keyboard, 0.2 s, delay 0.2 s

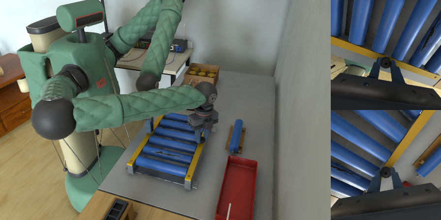R 129 676 805, 0 100 1, 89 0 45, 27. L -83 678 883, -1 100 0, -20 -1 -98, 27. Base. Camera 760, -1 55 83, 100 3 0

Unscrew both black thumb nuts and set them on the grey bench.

R> q24 x13 L> d1 q24 x13
